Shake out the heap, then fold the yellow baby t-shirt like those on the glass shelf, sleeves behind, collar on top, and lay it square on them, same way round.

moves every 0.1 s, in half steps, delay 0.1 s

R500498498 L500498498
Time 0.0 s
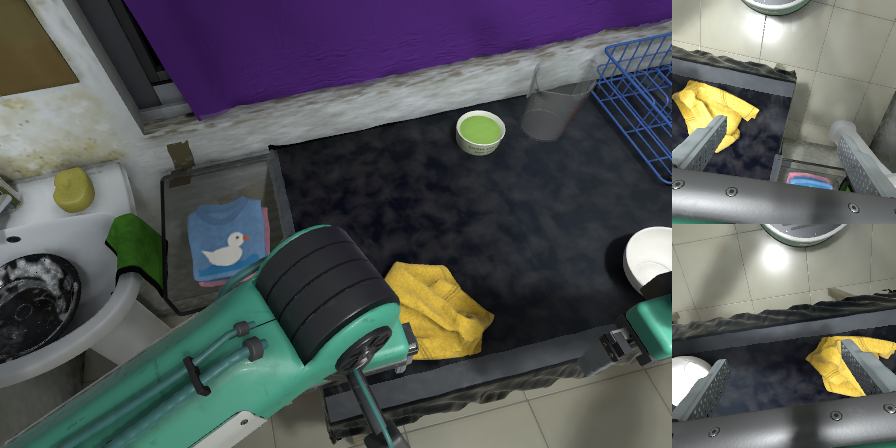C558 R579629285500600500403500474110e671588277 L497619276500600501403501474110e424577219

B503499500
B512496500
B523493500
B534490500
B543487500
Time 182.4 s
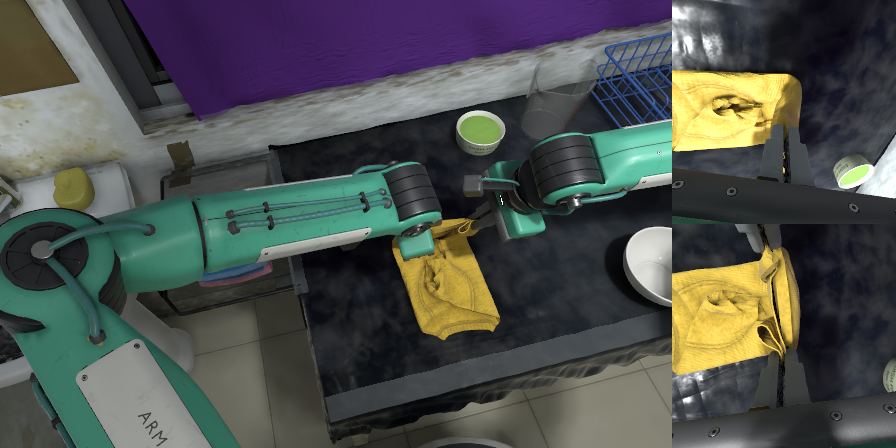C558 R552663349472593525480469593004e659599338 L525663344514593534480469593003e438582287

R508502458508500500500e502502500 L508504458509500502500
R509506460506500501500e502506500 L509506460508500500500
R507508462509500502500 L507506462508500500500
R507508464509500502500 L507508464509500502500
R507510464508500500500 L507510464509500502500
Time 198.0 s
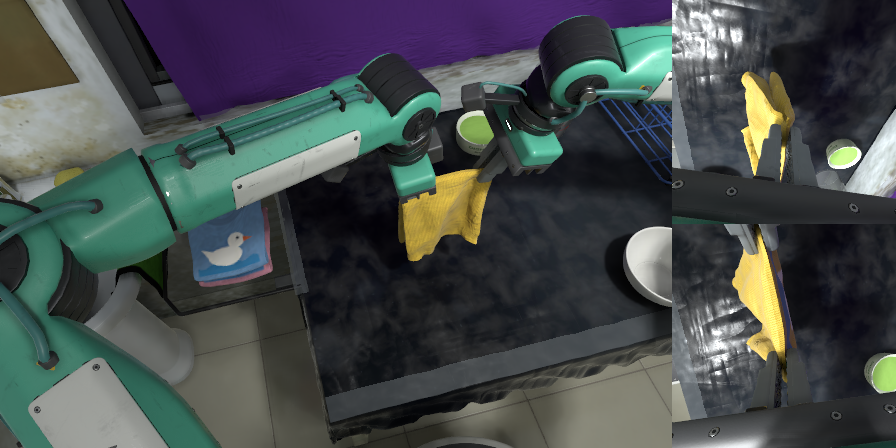C558 R548633353475596508478486596007e654585337 L522633346517597518478486596007e438570282

hold
hold
hold
hold
hold
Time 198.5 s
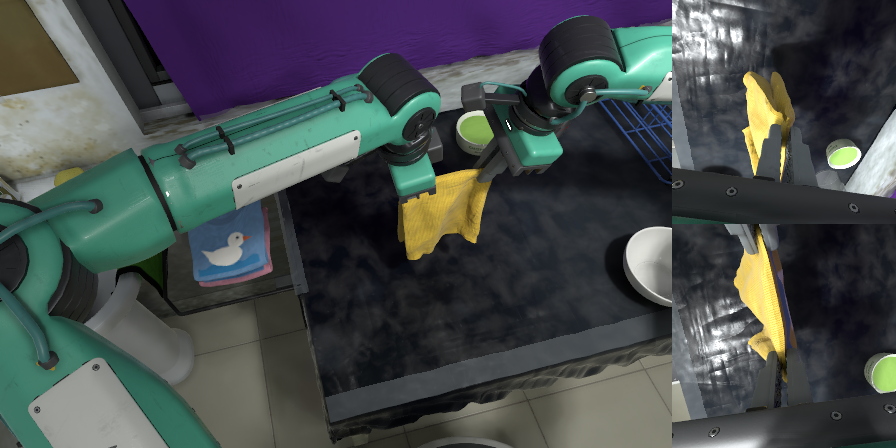C558 R548633353475596508478486596007e654585337 L522633346517597518478486596007e438570282

hold
hold
hold
hold
hold
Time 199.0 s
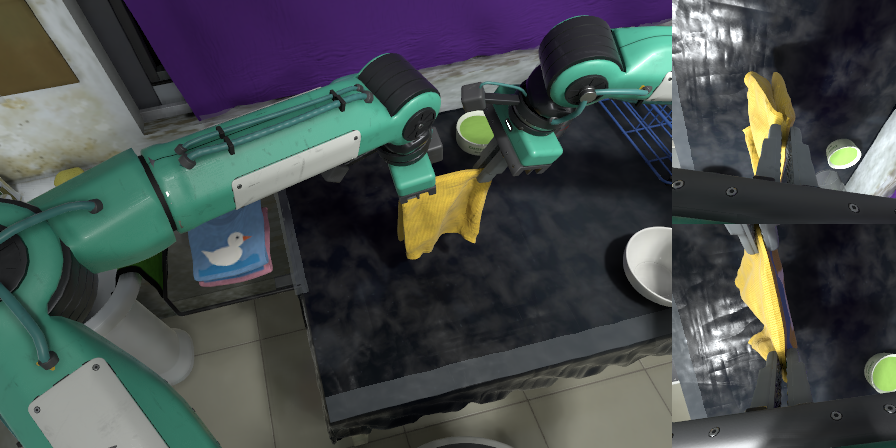C558 R548633353475596508478486596007e654585337 L522633346517597518478486596007e438570282

hold
hold
hold
hold
B500501500
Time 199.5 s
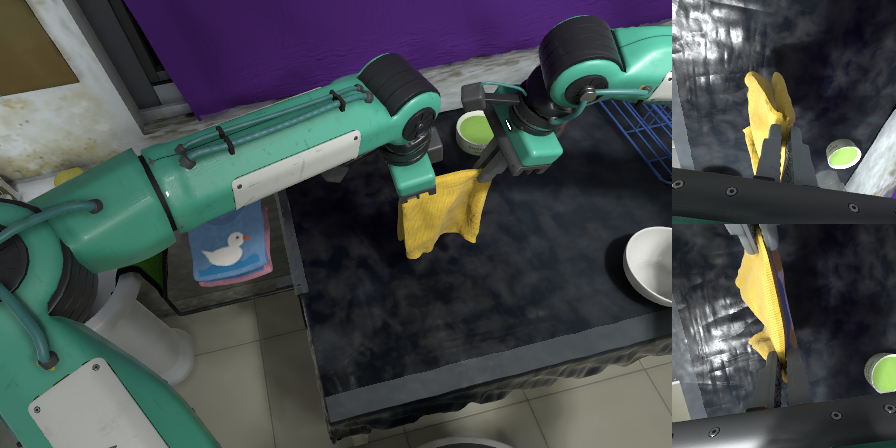C558 R548633353475596508478486596007e654585337 L522633346517597518478486596007e438570282

B500508500
B500520500
B500534499
B500545499
B500554499
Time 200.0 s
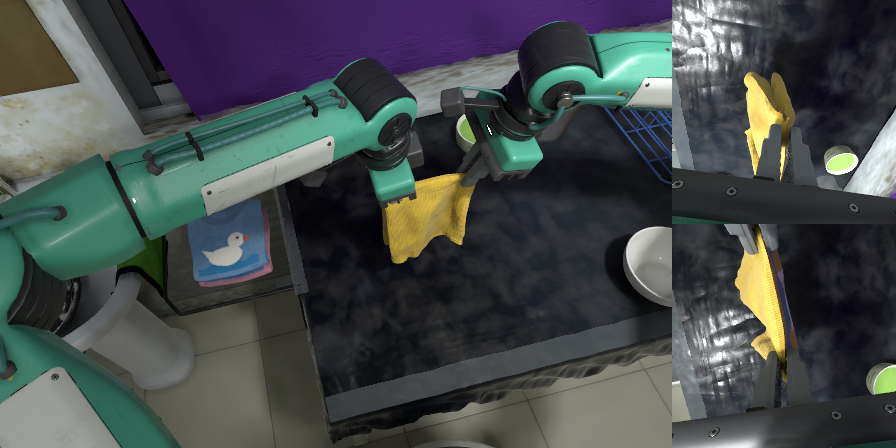C558 R537633350474596508478486597007e642585334 L510633343517597518478486597007e425570278

B500560500
B500564499
B500565499
B500562499
B500557500
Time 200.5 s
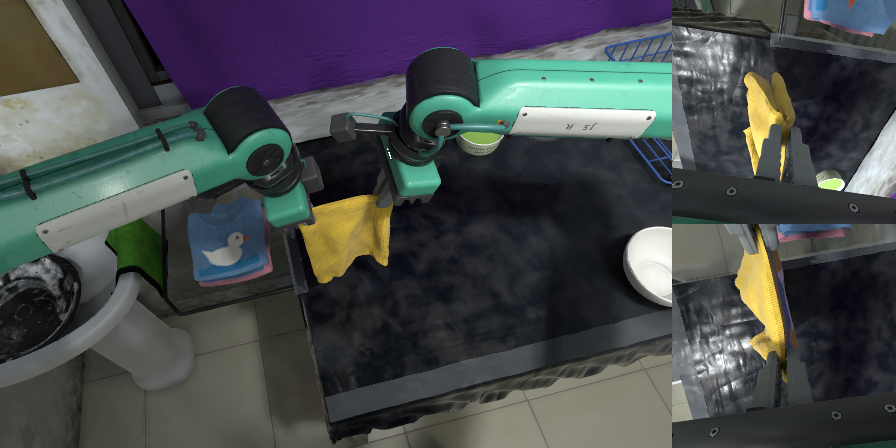C558 R507633342475596508478486597007e616585327 L481633335517597518478486597007e400570272

B500550500
B500541500
B500530500
B500517500
hold
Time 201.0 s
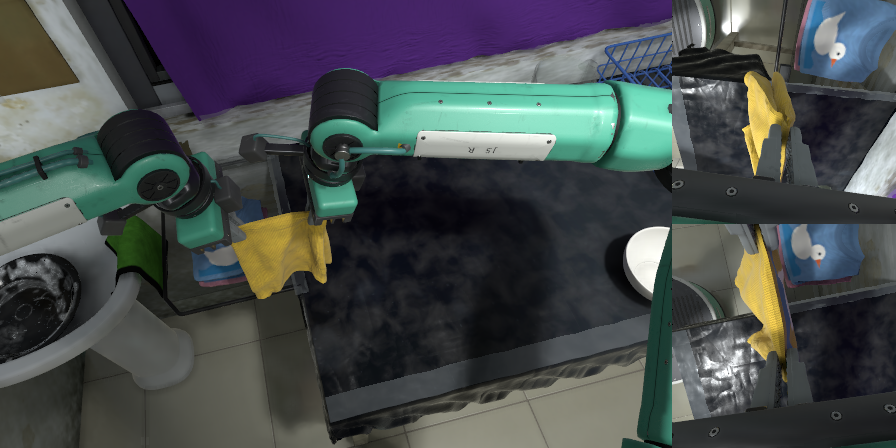C558 R485633337475596508478486597007e593585321 L459633330518597518478486597007e376570266

hold
hold
hold
hold
hold
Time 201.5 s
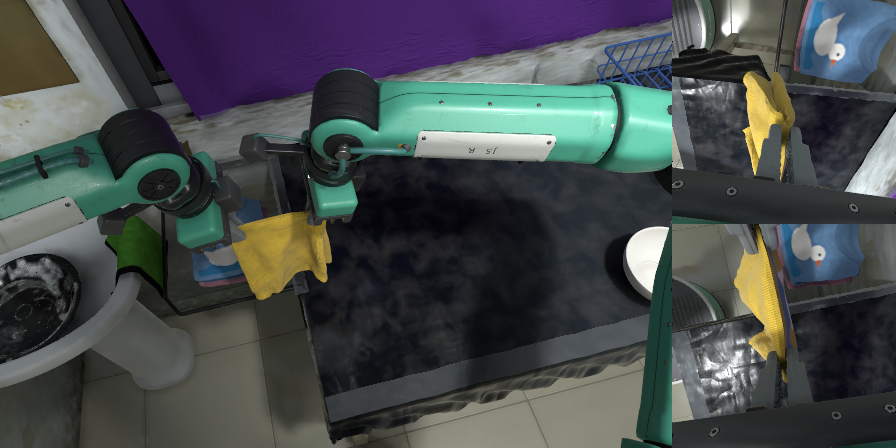C558 R486633337475596508478486597007e591585320 L460633330517597518478486597007e375570265

hold
hold
hold
hold
hold
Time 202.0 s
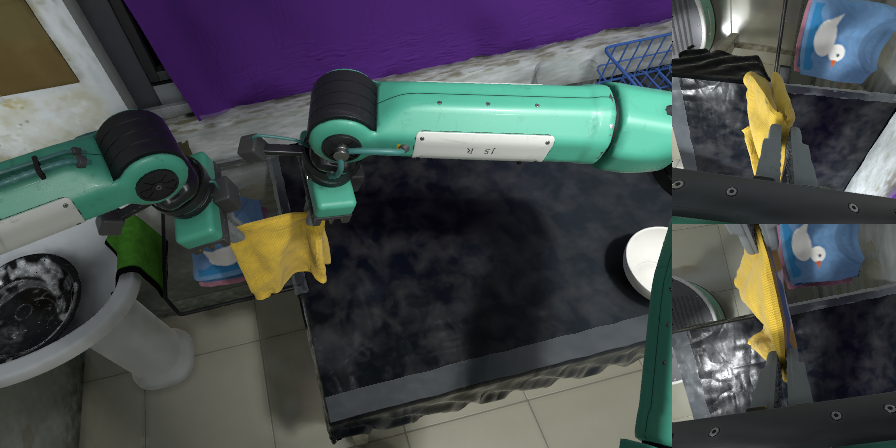C558 R486633337475596508478486597007e591585320 L459633330517597518478486597007e375570265

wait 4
R489498506504500501500 L489498506504500501500
R477498517509500502500 L477498517509500502500
R464500525511500502500 L464500525511500502500
R457500531513500502500 L457500531513500502500
R452500536515500503500 L452500536515500503500
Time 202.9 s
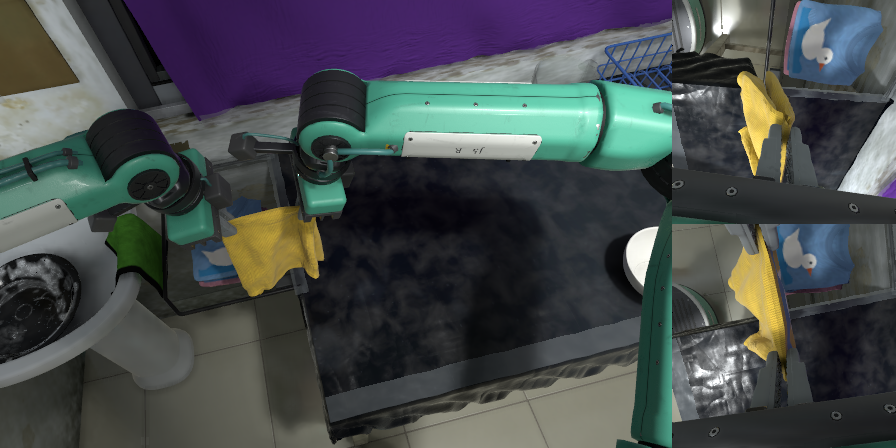C558 R481633340474596513479481596007e588585321 L455633333516596522478481596007e373571264

R450498538517500505500 L450500538517500505500e483504485
R451500540519500504500 L450500538519498504500
R451500540519500504500 L451498540519498504500
R455500541519498504500 L455500539517500505500
R459500540517498505500 L457502541517500505500
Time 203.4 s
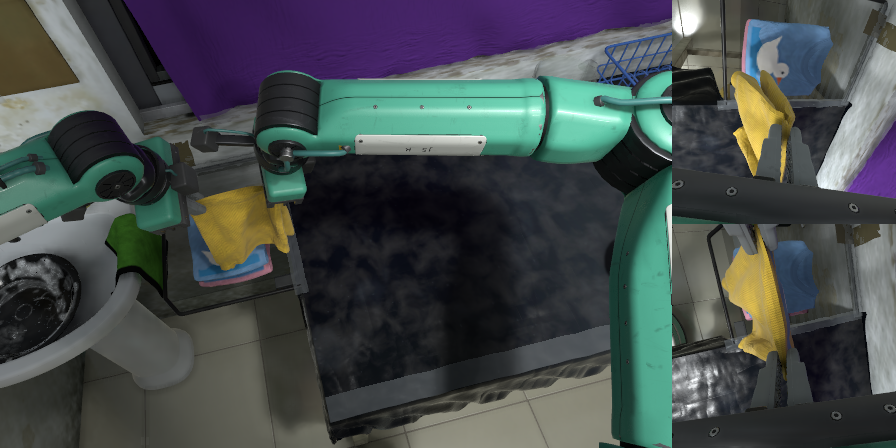C558 R467634352470591528479465591007e574585325 L440634345513592538479465591007e367574259

R463502540517500505500 L463502540517500505500
R463504540519500504500e464502505 L465504539519500504500e494512499
R464506544519500504500e466504504 L465508541519500504500e494512499
R464508546519500504500e466510504 L464508546519500504500e494516501
R466512545520500506500e469514506 L466512545519498504500e497520505
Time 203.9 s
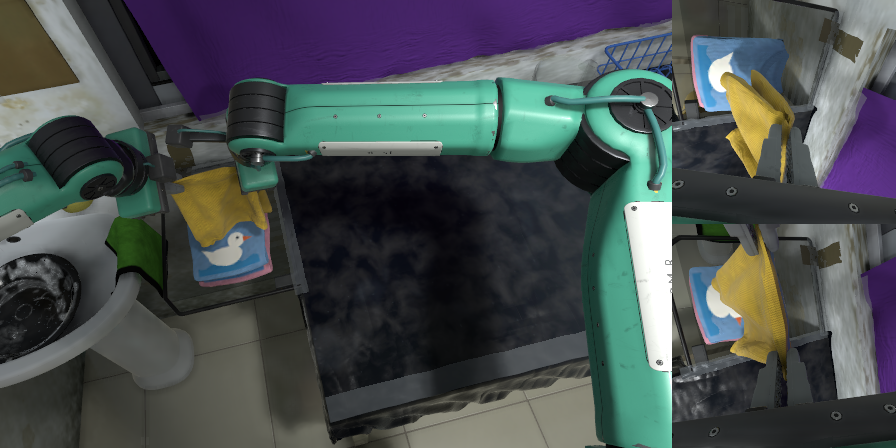C558 R456635364467584542480450584007e565586326 L430635356509585552481450584006e364577258

R467514543522498506500 L470512544521498504500e497520507
R471512540519500504500 L471512540519500504500e497520507
R474510535517500505500 L474510535517500503500e500520508
R480508532515500503500 L477510531515500503500
R484506525513500504500 L482506524513500504500
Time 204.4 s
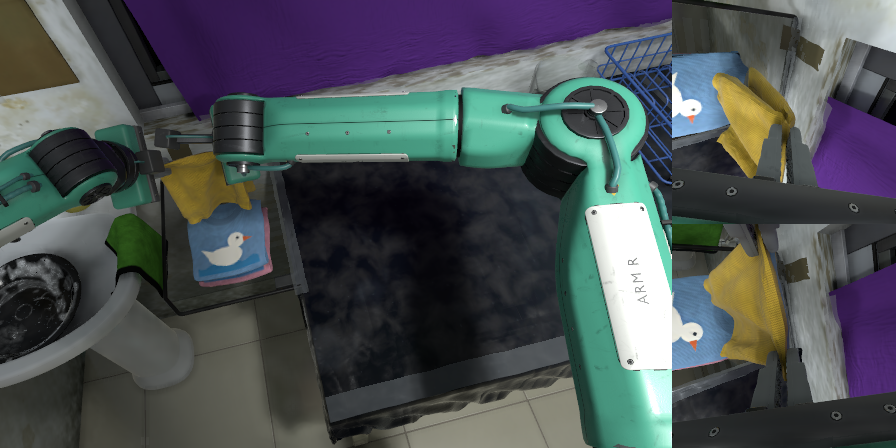C558 R448639374464576554482437576007e559588327 L422639367506576564482437576006e363581258

R492502514 L492502512
L500498502
hold
hold
R502498498
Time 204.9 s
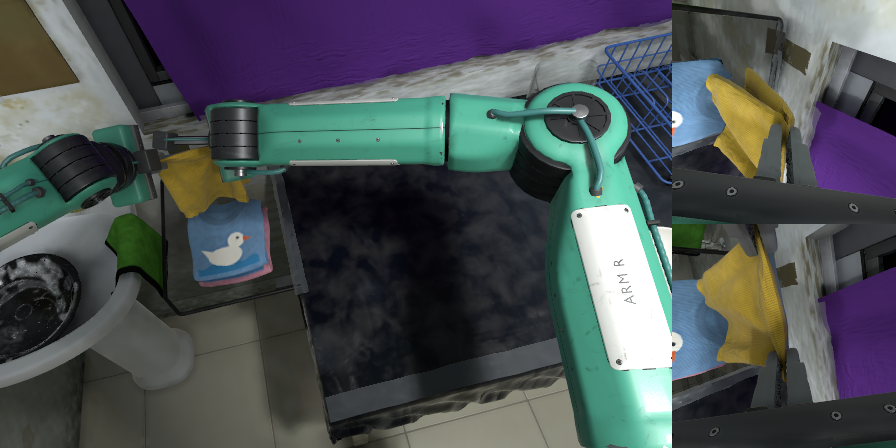C558 R446640378463572558483433572007e557590327 L420640370505573568483433572006e363582259

hold
hold
hold
hold
hold
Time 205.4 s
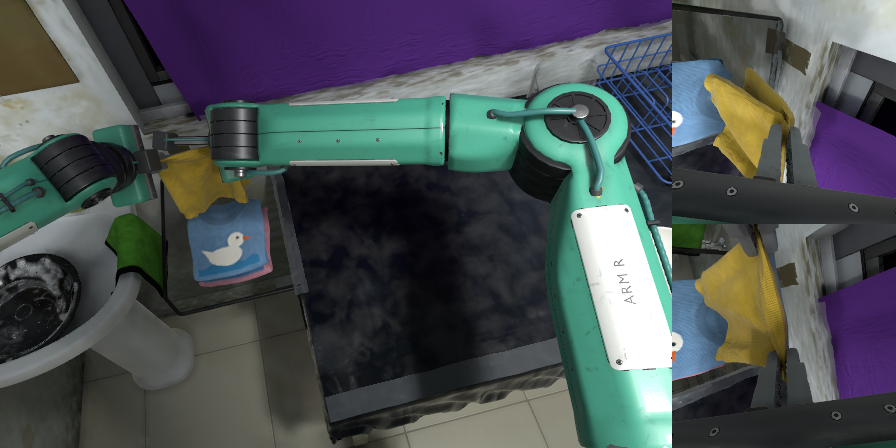C558 R446640378463572558483433572007e557590327 L420640370505573568483433572006e363582259

hold
hold
hold
hold
hold
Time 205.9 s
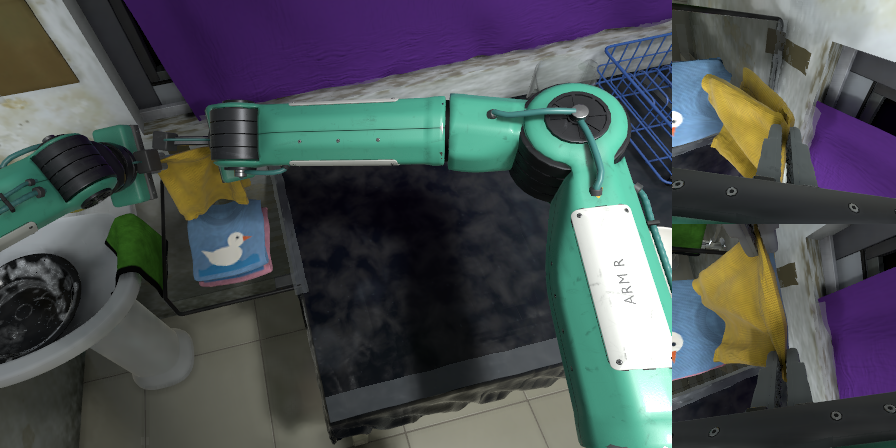C558 R446640378463572558483433572007e557590327 L420640370505573568483433572006e363582259

hold
hold
hold
hold
hold
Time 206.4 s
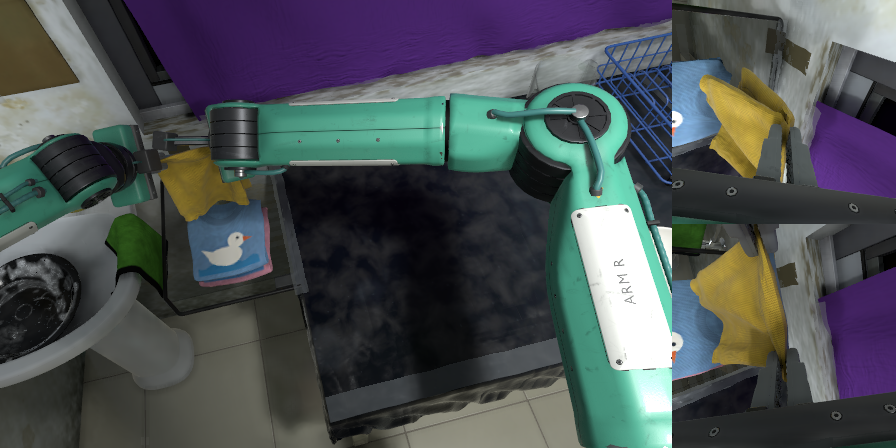C558 R446640378463572558483433572007e557590327 L420640370505573568483433572006e363582259

hold
hold
hold
hold
R500502510 L500502510502500500500
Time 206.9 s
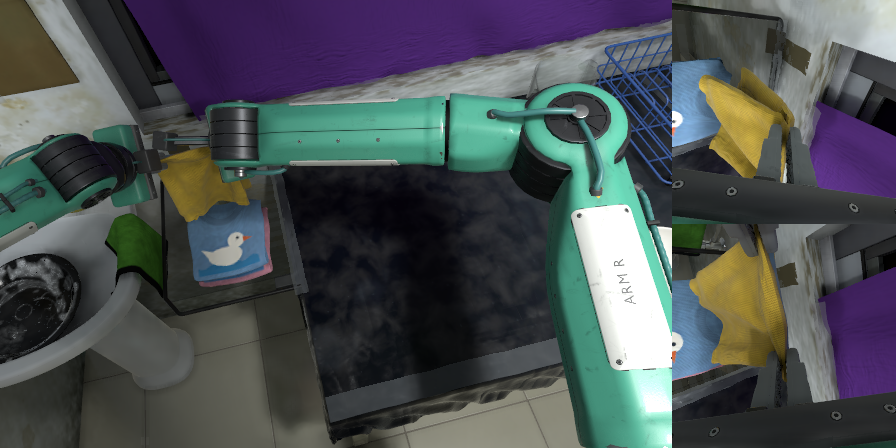C558 R446640378463572558483433572007e557590327 L420640370505573568483433572006e363582259

R498506523502500502500 L498506523
R498512531504502501500 L498512533502502502500
R498514533504504501500 L499514537504504501500
R497516529504502501500 L498516531
R500516522504502501500 L496516523504502501500
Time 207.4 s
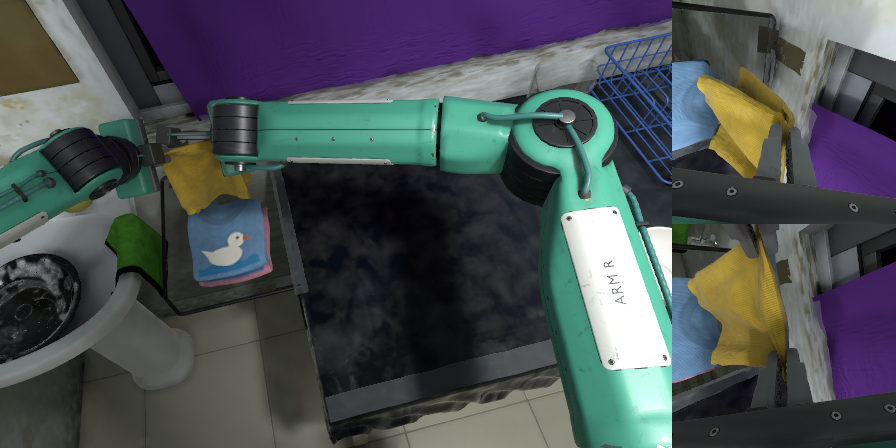C558 R445643385463571560485432571007e554593327 L419643378506571570484432571006e366586263

R502518512504502501500 L501516516506502501500e511510514
R501518504506504501500 L503520507504502501500e508510511
R502520500 L503520504504504501500
R502520500504502501500 L500522502504504501500
R502520500504502501500 L500518502
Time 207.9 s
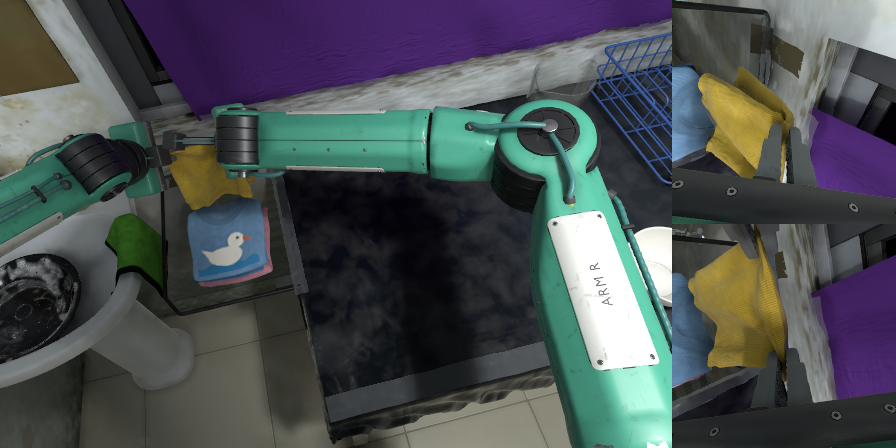C558 R445649388465569563486429569007e553597328 L419649382508569572486429569006e367589265

R504518497 L502516500
R505512493 L505512493502502500500
R506508487500502502500 L506508487
R506504478 L506504478
R509504472 L509504472
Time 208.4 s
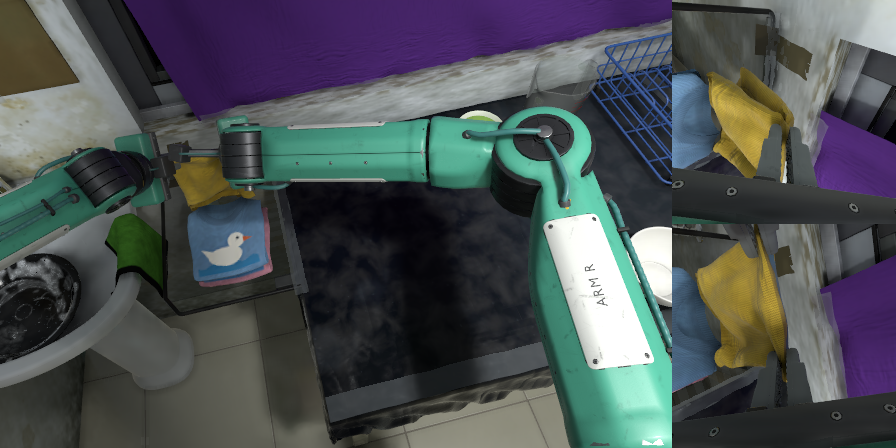C558 R445653386465567565488428568007e554599328 L419653380508568573487428568006e365591264

R510504468 L510504468
R512506467 L510504466
R510506468 L510506468
R508508468 L510510469
R510510469e504498499 L510510469e493504493
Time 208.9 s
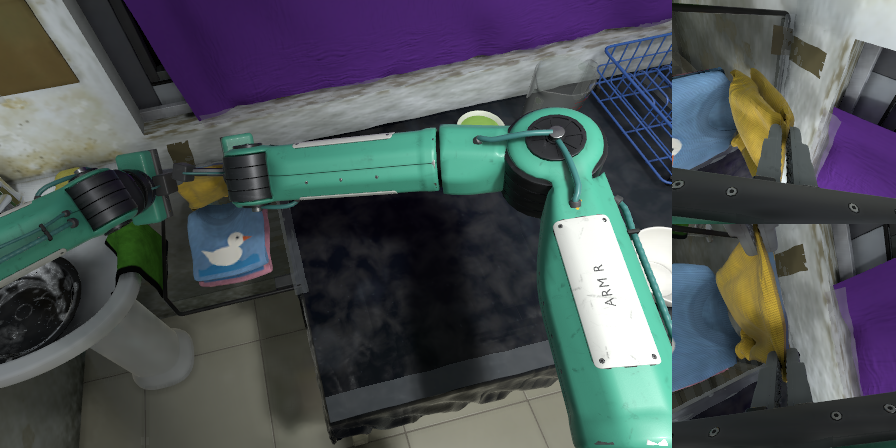C558 R447655379465567565488428568007e557599328 L421655373508568573487428568006e362592261

R510512469e504498499 L510512468e493504493
R510510468e504504501 L510512466e492506491
R510514468e506512501 L510514468
R510516469 L510516469
R510518469 L510518468
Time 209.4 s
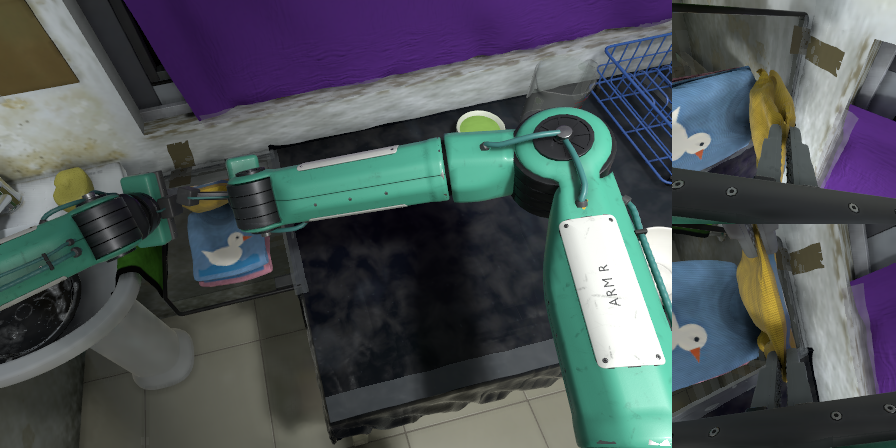C558 R450658371465567565488428568007e559600328 L423658365508568573487428568006e360594258

R508520468502500500500 L508520468502500502500
R508520468 L509520470
R507518472502500500500 L509520474
R508516480 L508514478502500500500
R506508487502500502500 L506508487
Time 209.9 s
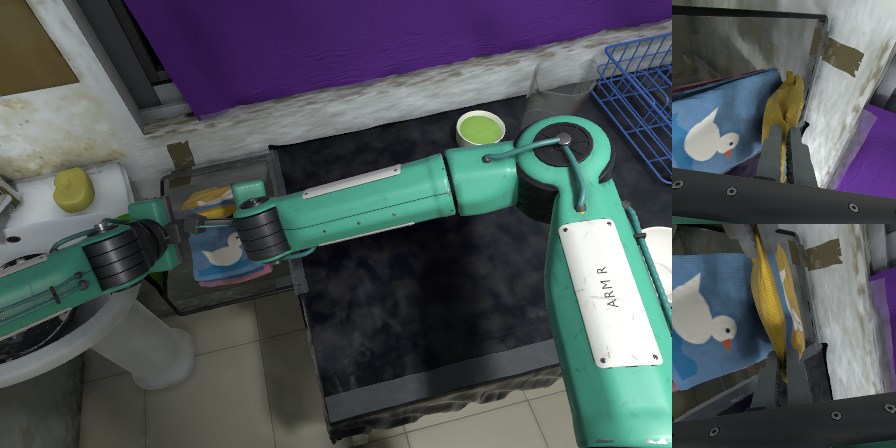C558 R451664363465567566488427568007e560603328 L425664357508567574488427568006e357598256

hold
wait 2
R502498500
hold
R503502495 L501500494
R502506487 L502506487
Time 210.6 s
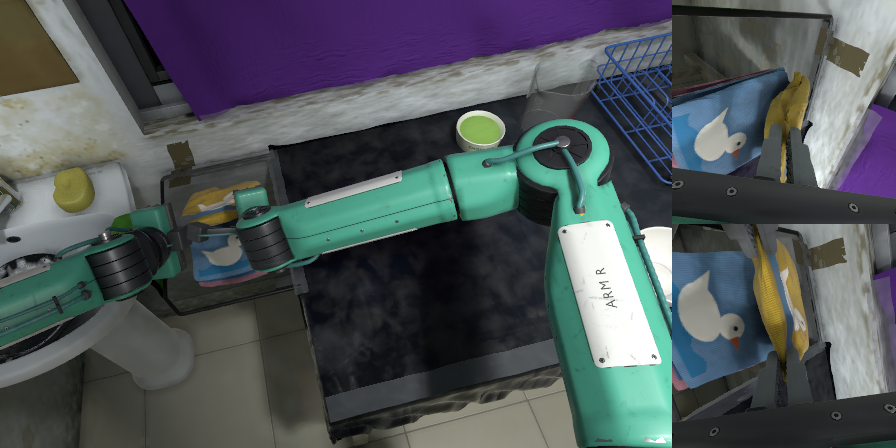C558 R452665362465566566488427567007e561604328 L426665356508567574487427567006e356600255

R502512479502500500500 L504512481502500502500
R503516475 L504516477
R505518475 L503518473
R505518475502500502500 L505518473502500500500
R505518475 L506518477
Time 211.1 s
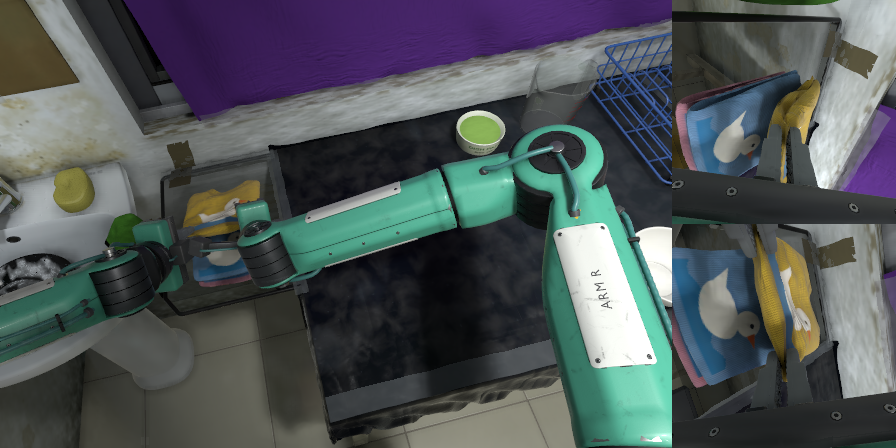C558 R453670357465566567488426566007e560608328 L426670350508566575488426566006e354604252

R504516479502502502500 L504516479502500502500
R504514479e490506500 L504514481
R504514479502500500500e492508500 L506514478502500500500e496510499
R504512481e494512499 L504514481502502500500
R505512483502500502500e500512500 L505512483
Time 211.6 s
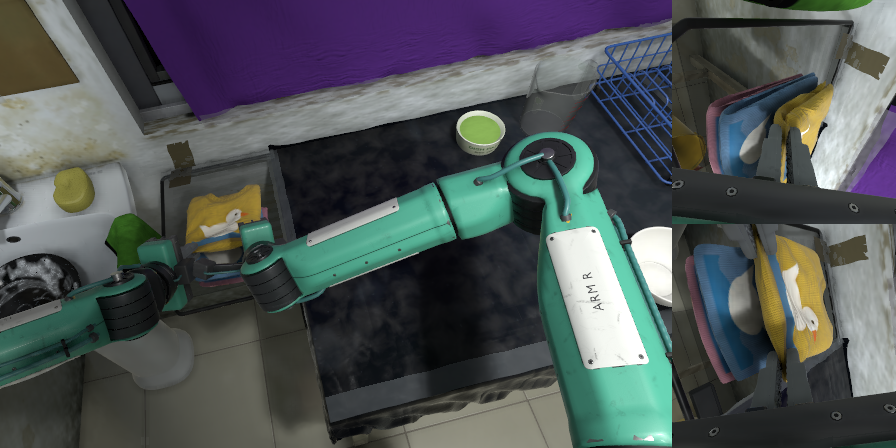C558 R453674351465564568488425565007e559610328 L427674345508565576488425565006e353607250

R505512485 L505512485
R504510487502500500500 L506510487502500502500
R504508489502500500500 L504506489
R504508489 L504508489502500500500
R504506489502500502500 L504506489502500500500
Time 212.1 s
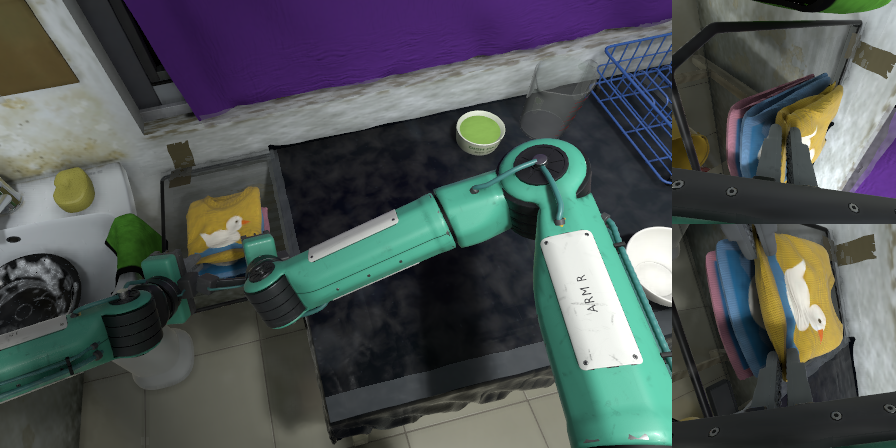C558 R454678348465563569489424564007e559613328 L428677342508564577489424564006e353611249

R504504491 L504504491
R503502493502500500500 L503502493
hold
hold
hold
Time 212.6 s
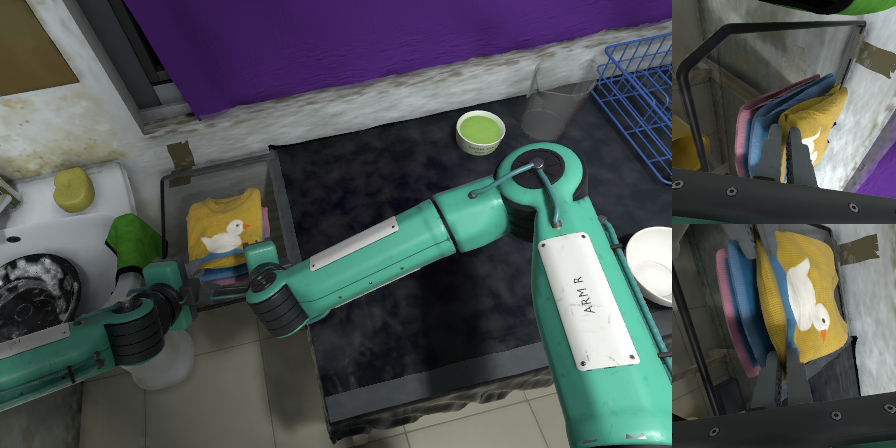C558 R454679346465563570489423563007e559613328 L428679341508563577489424564006e352612249

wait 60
R502498498 L501498496502498502500
R501498496500498500500 L501498494
L500498492500498500500
R501498496500496502500 L501498494500498500500
L501498496500498500500
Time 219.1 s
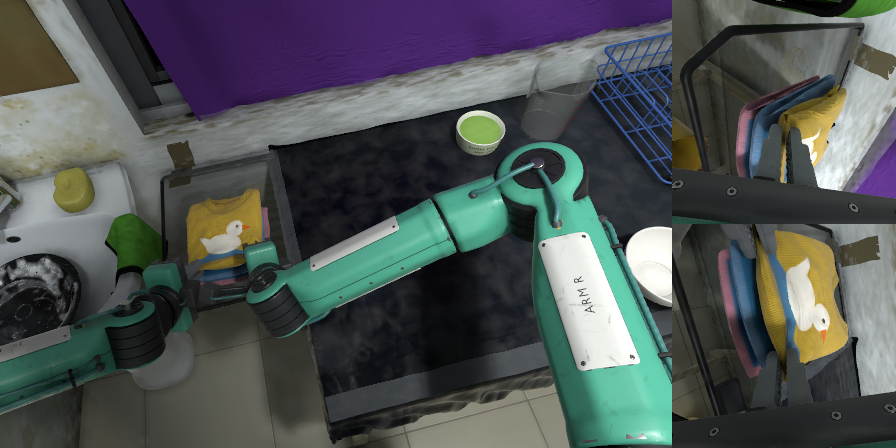C558 R454679346464563569488423563007e559613328 L428679340507563578488423563006e352612248

hold
hold
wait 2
R500494502500500500507 L500494502500500500508
R499488506500500500519 L499488506500500500520
R500486508 L500486508
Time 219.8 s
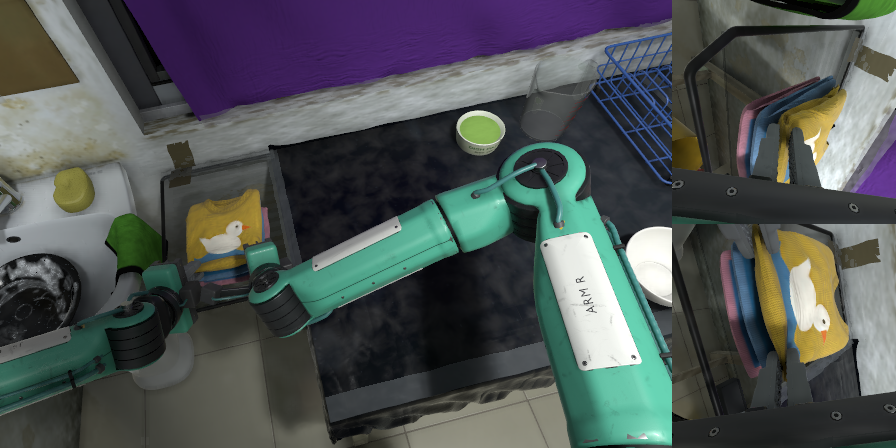C558 R454678346463563568488424563017e559613328 L428678340506563578487423563024e352612248

R500488508502500500512 L500488508500500500512
R499488504 L501488504
R500488500500500500512 L500488500500500500512
R503488493 L503488493
R506490487 L504490489
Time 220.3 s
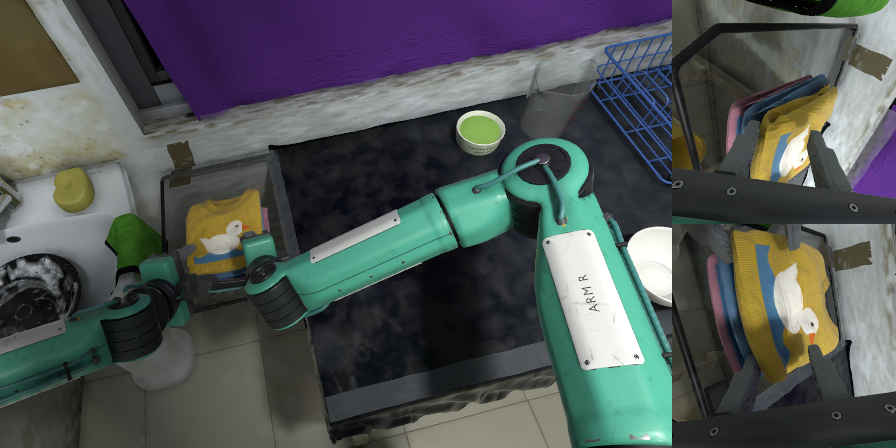C558 R454675348463562569487423563050e560611328 L427675341506563577487424563050e352610248

R506494480 L506492480
R508494478 L508494476
R509492474 L509492474e497492496
R509488474500500500506 L509488474500500500506e497490496
R509482474 L507482474
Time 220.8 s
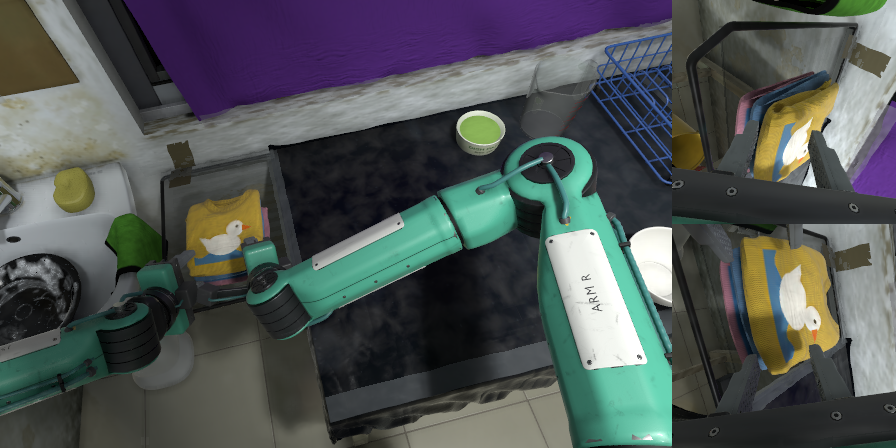C558 R455674343463562569488423563050e560611328 L429674336506563578487423563050e351609247

R507476474500500500509 L507478474498500500504
R506470477496500499500e502476502 L508470478496500501500
R506470480492500500504e504474501 L508468480494500499504
R507470484492500500500 L505470485491500498500
R506474489491500498500 L504474489491500498500
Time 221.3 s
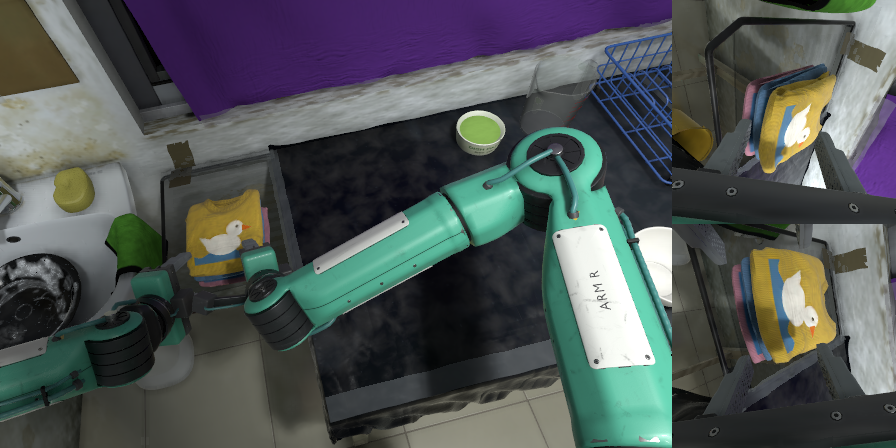C558 R456668337463565567487425565064e561607328 L430668330506565576487425565064e350605245

R503484493 L503486493494500499500
R502494498
L502498500
hold
R502496498500500500509 L502494498500500500508
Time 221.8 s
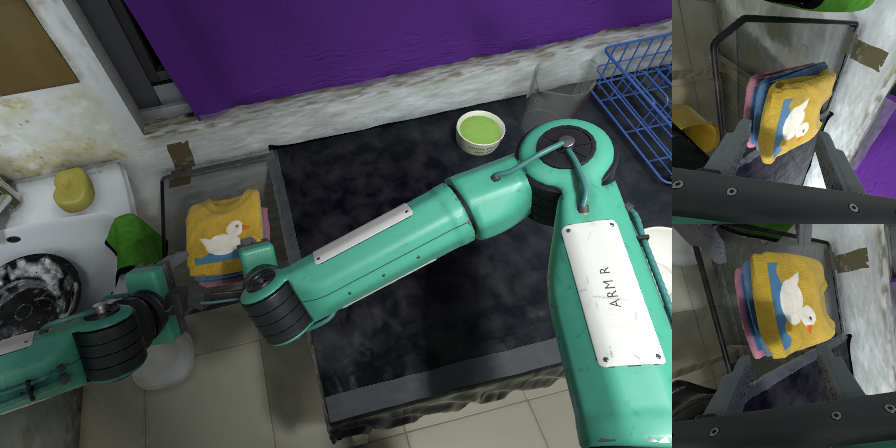C558 R457665336464568564486428568064e562604328 L431665329507568573486428568064e350601244

R504486489496500501500 L504484489498500500500
R506472480494500499508 L506472478494500499513
R511458471491500498500 L509460470489500498500
R512450465487500496509 L510450468487500498509
R512448465485500497500 L512446465485500499500
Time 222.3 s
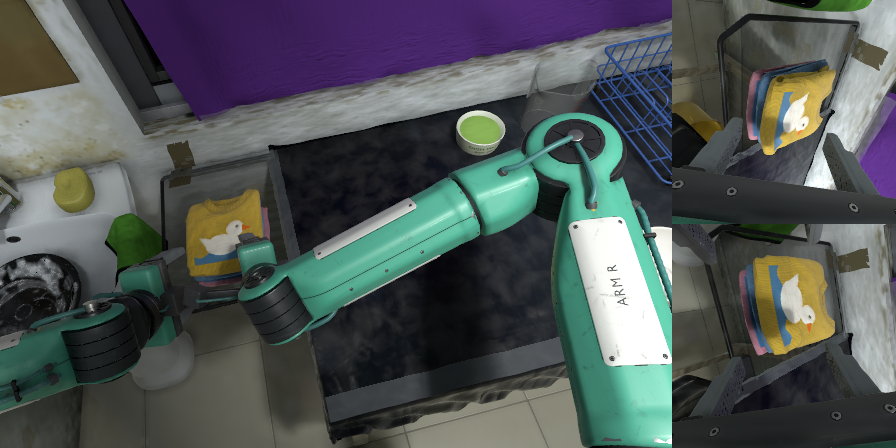C558 R458658331465571560486432572090e563599328 L432658325508572569485432572090e349596242

R510448468485500497507 L512448465485500497507
R510450468483500497500 L512448467483500497500
R510448466481500497506e511464494 L510446468481500497506
R512446467481500496500 L510446468479500496500
R510446468481500496507 L510446468479500496507e506460491
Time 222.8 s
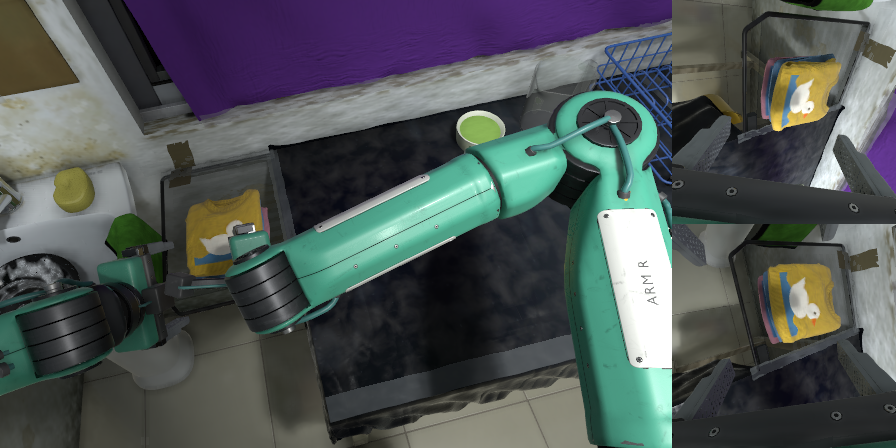C558 R461645322467581548484445582103e566590327 L434645316510581557484445582103e349586238

R509452472481500496500 L509452472481500497500
R508464478485500497500 L508462478485500497500
R504478489492500500500 L506478489491500498500
R501492496
hold
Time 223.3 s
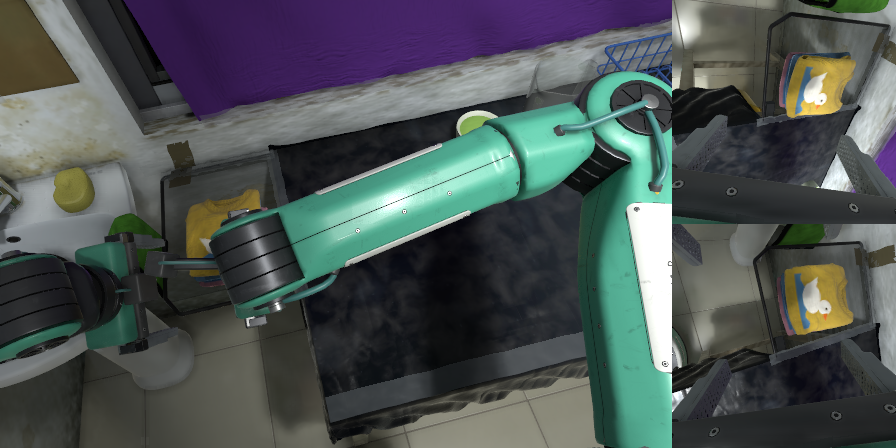C558 R462635317469587538482456588110e567586326 L436635310512588546482456588110e350580237

hold
hold
hold
hold
hold
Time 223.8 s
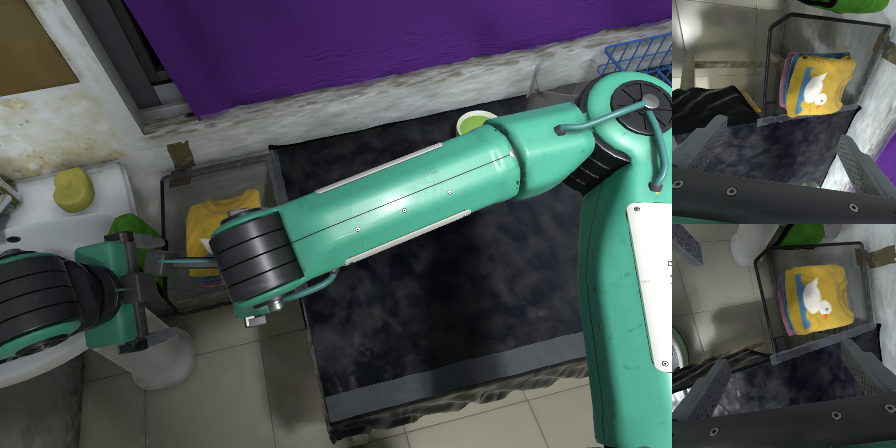C558 R462636317469587538482456588110e567586326 L436635310512588546483456588110e350580237

hold
hold
hold
hold
hold
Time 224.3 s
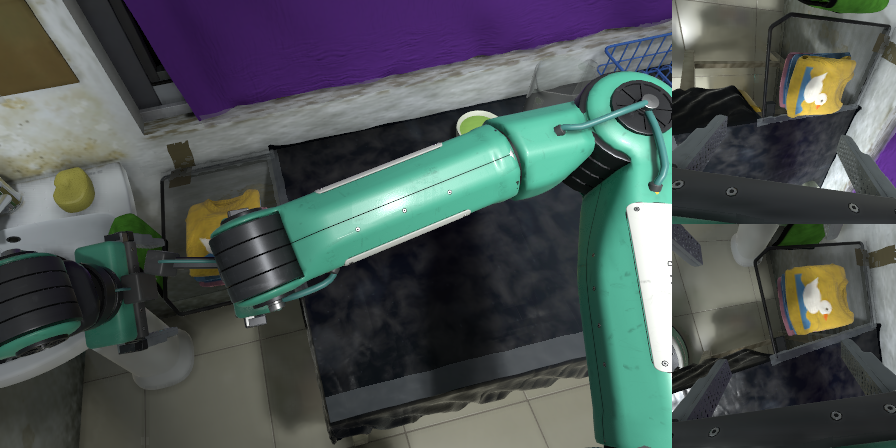C558 R462636317469587538482456588110e567586326 L436635310512588546483456588110e350580237

done
